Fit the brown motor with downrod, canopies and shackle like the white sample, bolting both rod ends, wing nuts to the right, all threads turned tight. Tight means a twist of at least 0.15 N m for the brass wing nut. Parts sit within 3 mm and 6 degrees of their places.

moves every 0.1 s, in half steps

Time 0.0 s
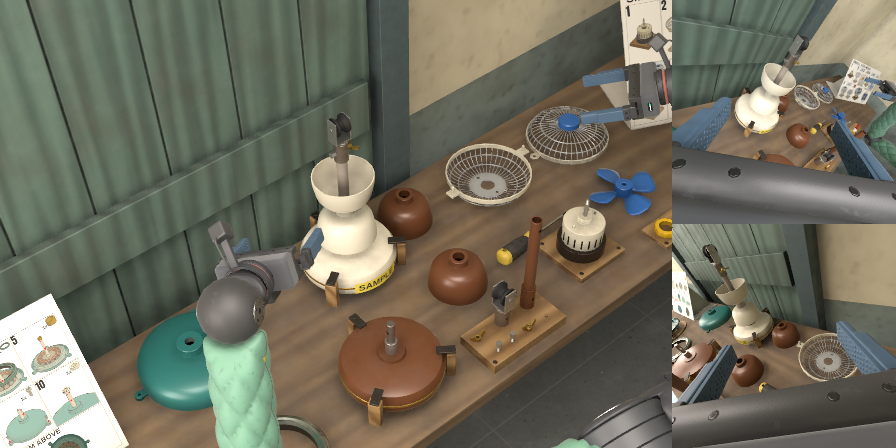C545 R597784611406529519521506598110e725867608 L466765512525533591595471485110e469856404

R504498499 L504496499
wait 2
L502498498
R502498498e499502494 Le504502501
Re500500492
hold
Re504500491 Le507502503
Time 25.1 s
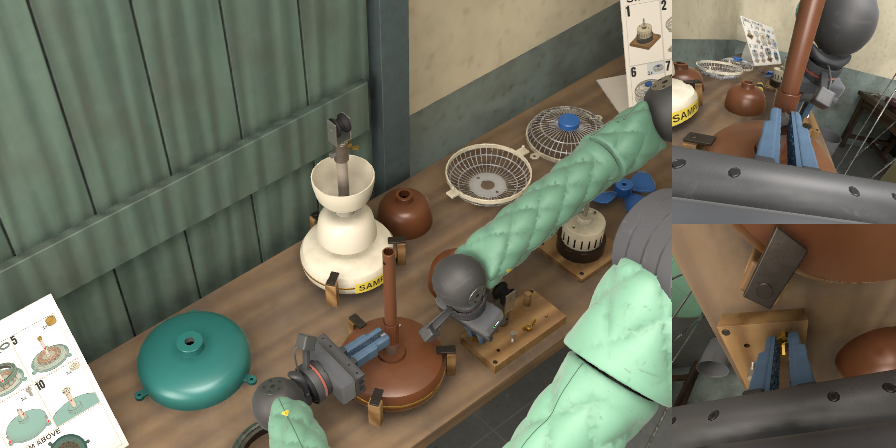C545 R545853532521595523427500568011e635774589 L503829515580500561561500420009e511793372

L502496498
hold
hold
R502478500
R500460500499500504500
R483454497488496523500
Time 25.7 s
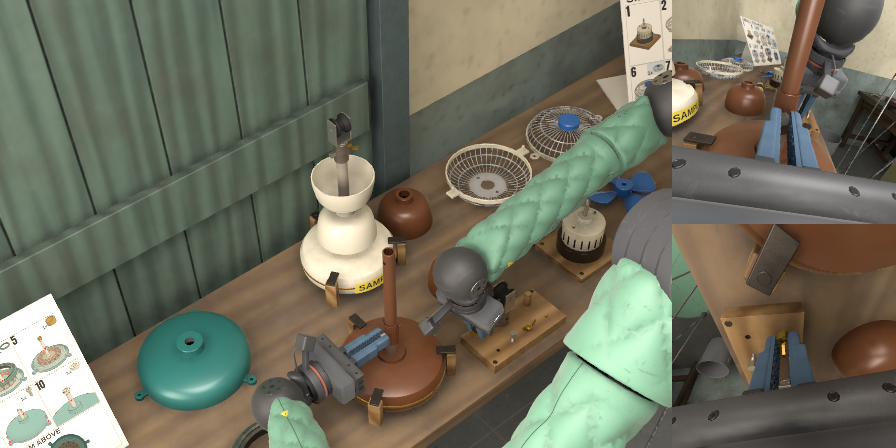C545 R545848532519596521426499568011e636772591 L502829515580500561561500420009e511793372

R468460494476494543500
R458464492470492555500
R453468490468492559500e585536517
R451468489466492559500
R453468490466492559500
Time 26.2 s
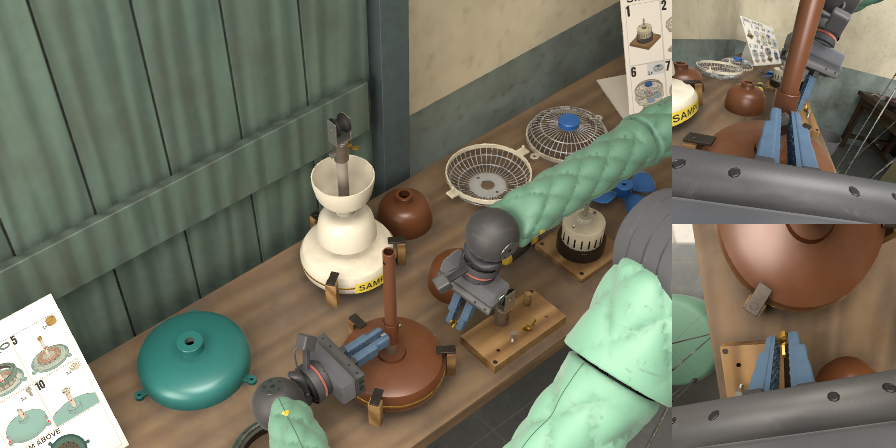C545 R533840529471595493426482565011e655777597 L503829515579500561561500421009e511793371

R453466490466492559500 L502498498
R453464490467490561500
R455462490467490561500
R457460490467492561500
R460458491465492562500e540528486
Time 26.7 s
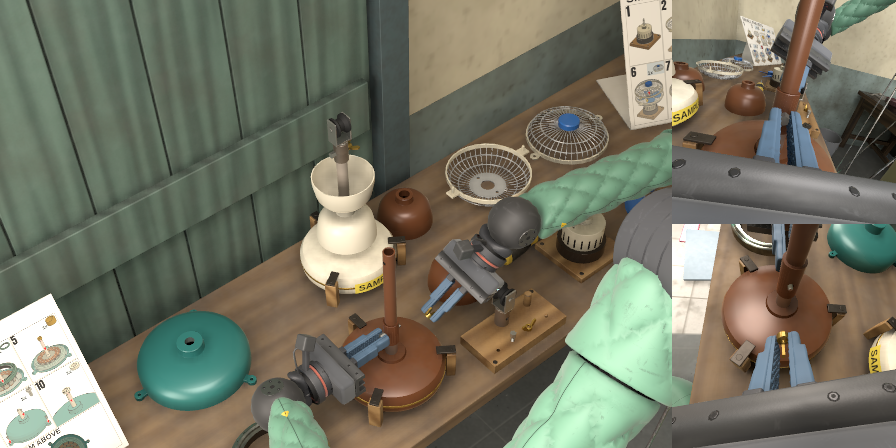C545 R521831527430562465435465568011e675789594 L503829515579500561561500421009e511793371

R462460491466492559500e515500503
R470476489473492550500e486470521
R477496488480496536500e453432543
R488512492488500521500e447430543
R499518494e460454526
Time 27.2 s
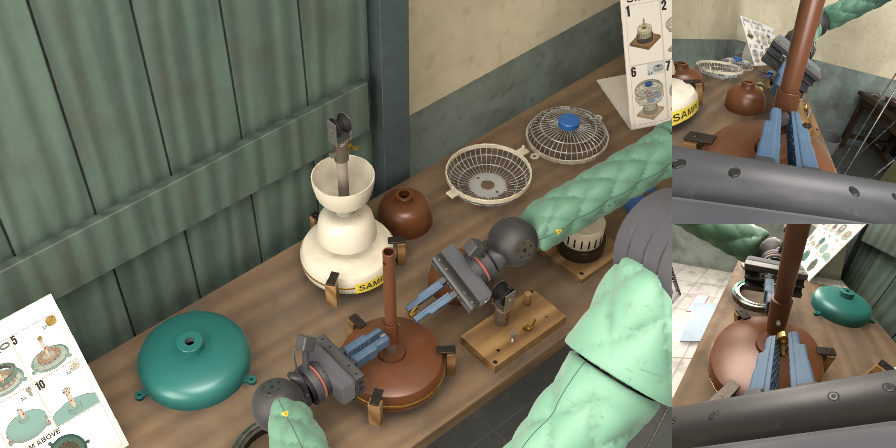C545 R514829525417528453445459573011e673783599 L502829515580500561561500420009e511793372

R505512493e474476511
Re481482508
Re481482508
R503496495e481484508
Re481484508
Re483484507
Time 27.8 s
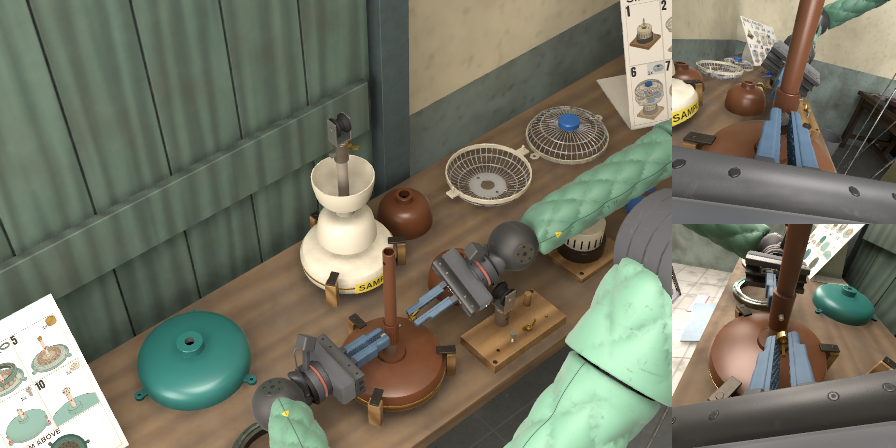C545 R514831525417529453445459573011e672782599 L503829515579500561561500421009e511793371

Re483482507
hold
R494492489
R484490481
R482490479
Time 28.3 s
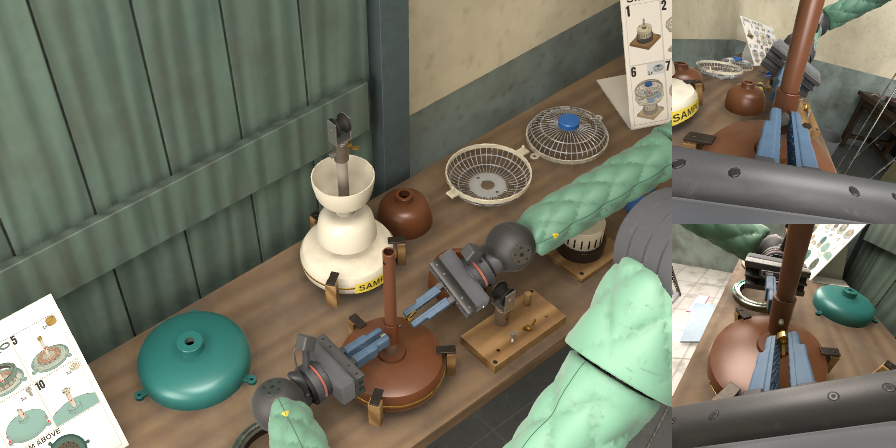C545 R512830523417529453445459573011e671784597 L503829515579500561561500421009e511793372

R486494482
R494496489
R496496491
hold
R499494494
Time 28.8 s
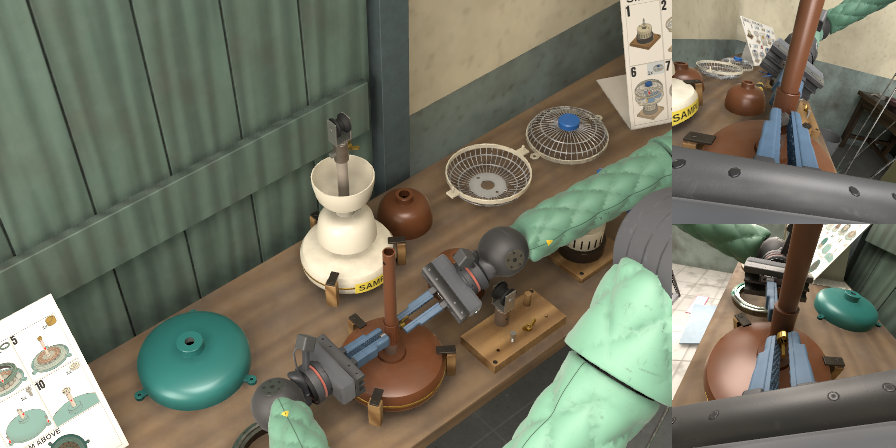C545 R510830521417529453445459573011e670788594 L503829515579500561561500421009e511793372

R501496494
hold
R501496494491500494500
R503496493481500485500e449426544
R503496495476500482500e457444532
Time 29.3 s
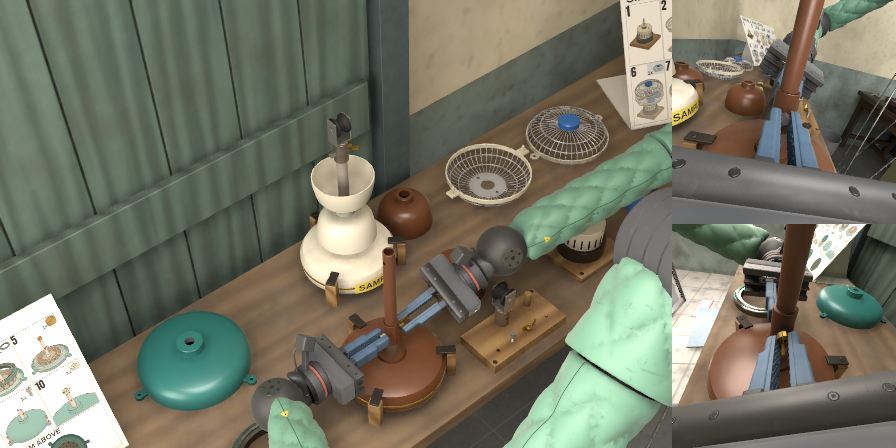C545 R509830520418529451443466575011e667783597 L502829514579500561561500421009e511793372

R503496495474500481500e482490503
R503494493474500481500
R505494495465500474500
R507496495448500463500
R507496497446500461500
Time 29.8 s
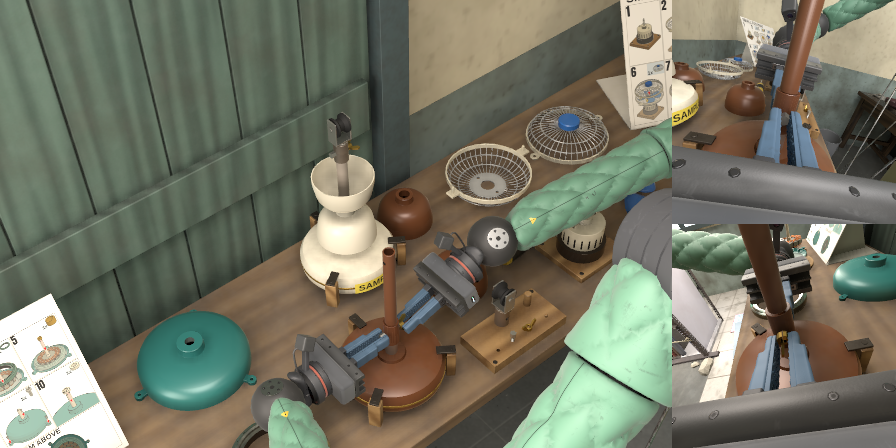C545 R510830520426531441439506579011e667786595 L502829515579500561561500421009e511793371

R508496499460500471500
R508496499477500484500
R508496499491500494500
hold
hold
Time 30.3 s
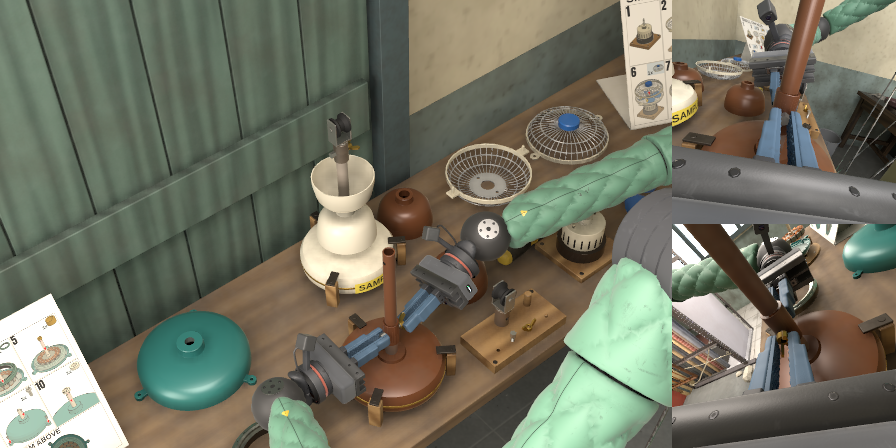C545 R510830520430530435443531576011e668789593 L503829515580500560560500420009e511793372

R504496499500500500500
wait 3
R502496500
hold
hold
R504496499
R504496499500500500525
hold
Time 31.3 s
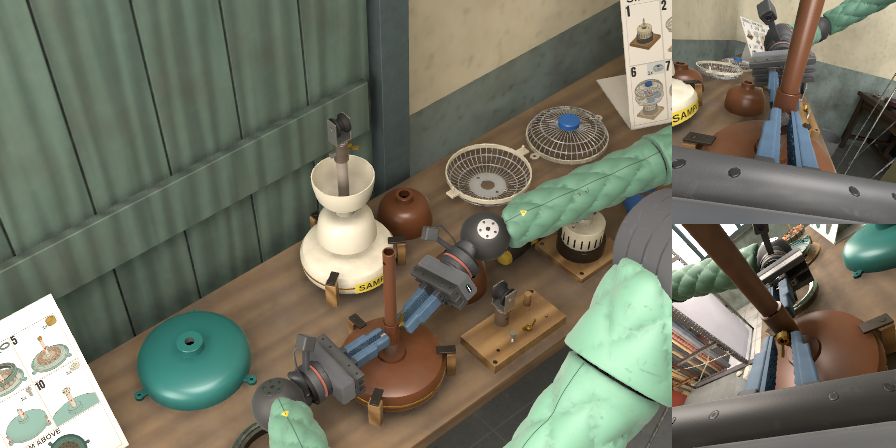C545 R510829520430530435443531576028e667789593 L503829515579500561561500421009e511793372

hold
hold
hold
R490488512498498490500
R473472531493494473500
R467476539500494478500
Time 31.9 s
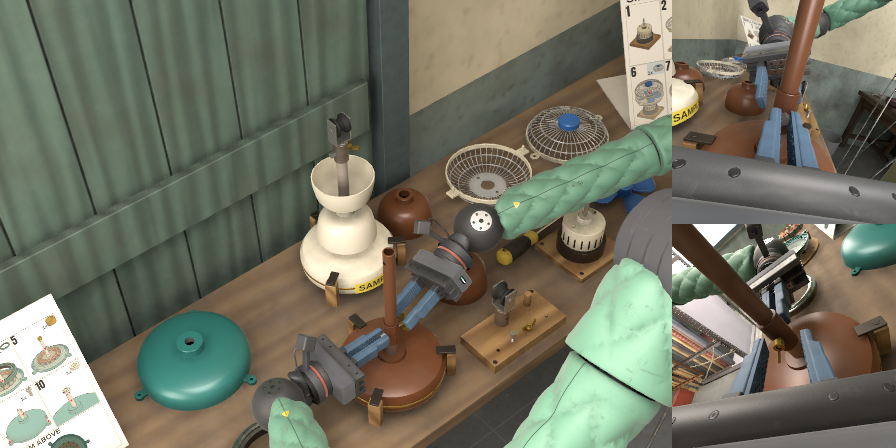C545 R508827523434534433444538574036e662782596 L503829515579500561561500421009e511793371

R472504534514496499500
R489532518525498516500
R503542504528500521500
R515538485530500521500
R521524472530502521500
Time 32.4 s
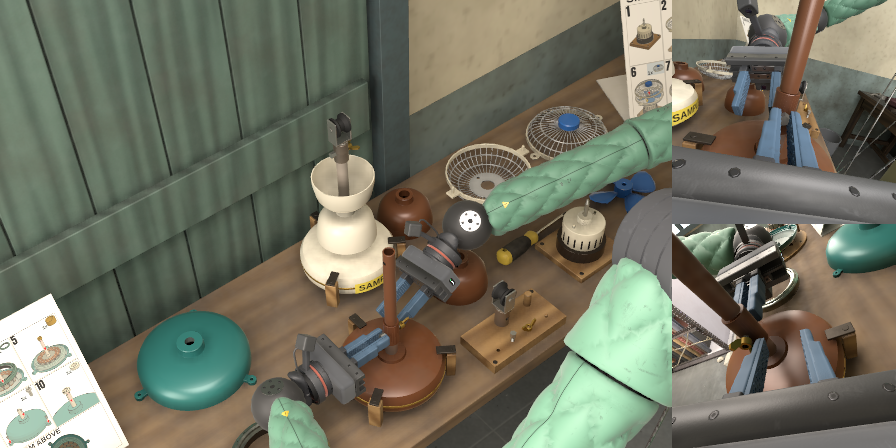C545 R505834526432541439440518578036e660781596 L503829515579500561561500421009e511793371

R523498469528500521500
R521480474524500518500e483450528
R518466476521500514500e479444528
R510452486517500513500e487460519
R503440495512500510500
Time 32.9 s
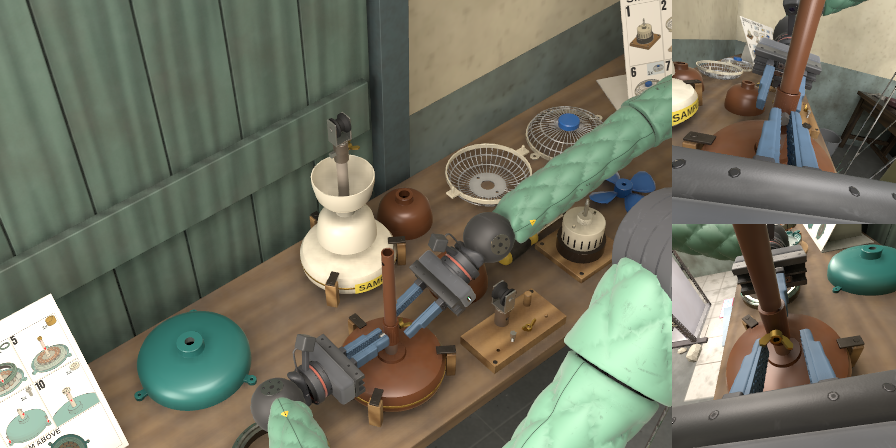C545 R508829521425541448440491580036e657768604 L502829514580500561561500420009e511793371

R496448509507500505500
R486464523e472458515
R477494531e469470506
R477520531e481512487
R489540516e495544474
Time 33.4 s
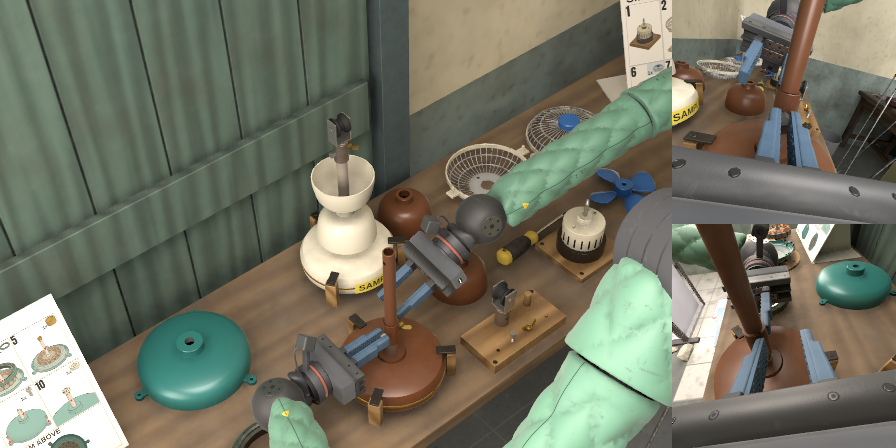C545 R504825527424541449440488579036e657767604 L503829515579500561561500421009e511793371

R502550500e504556469
R515542485e503540475
R525528471e498514490
R528498464e496494503
R527474462e510510498
